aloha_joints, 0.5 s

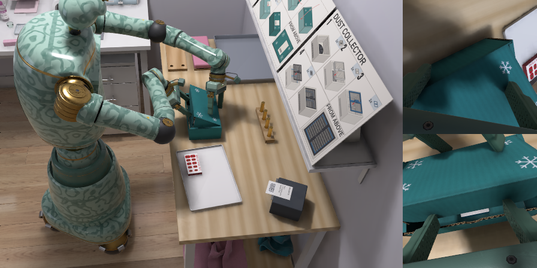R joints 76 11 -94 109 63 -120 138, 490 10 96, 67 -2 -74, -3 -100 1, 85. L joints 84 7 -81 47 123 -84 25, 608 -6 88, -8 -47 -88, -53 -73 44, 100. Torso joints 267. Base. Camera 323 -1259 1348, 12 66 -74, 99 -13 4
[1.462, 0.127, -1.405, 0.826, 2.152, -1.463, 0.431, 0.91, 1.323, 0.196, -1.637, 1.903, 1.107, -2.090, 2.409, 0.77, 0.267, 0.000, 0.000, 0.000]

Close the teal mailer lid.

[1.472, 0.111, -1.442, 0.846, 2.098, -1.470, 0.439, 0.91, 1.337, 0.255, -1.615, 2.051, 1.228, -2.241, 2.478, 0.77, 0.267, 0.000, 0.000, 0.000]
